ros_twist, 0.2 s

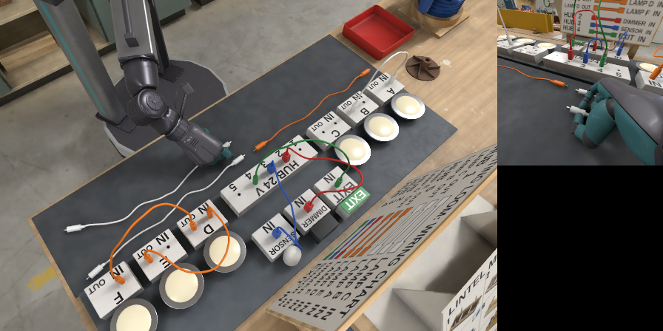R 569 -369 -2, 18 50 -85, 94 -34 0, 0, tips 18 36 105, 20 57 104, 7 32 70, -8 29 66, -17 30 60. Base. Camera 847 -764 769, -22 43 -87, 88 48 1

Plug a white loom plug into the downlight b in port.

twist: {linear: {x: 0.003, y: -0.001, z: 0.028}, angular: {x: 0.00, y: 0.00, z: 0.00}}
gripper: {position: 0.001}
thumb: {thumb_x: 0.000, thumb_y: 0.000, thumb_z: 0.000}
index: {index_x: 0.000, index_y: 0.000, index_z: 0.000}
middle: {middle_x: 0.000, middle_y: 0.000, middle_z: 0.000}
ring: {ring_x: 0.000, ring_y: 0.000, ring_z: 0.000}
little: {little_x: 0.000, little_y: 0.000, little_z: 0.000}
cmd_vel: {linear: {x: 0.000, y: 0.000}, angular: {z: 0.00}}
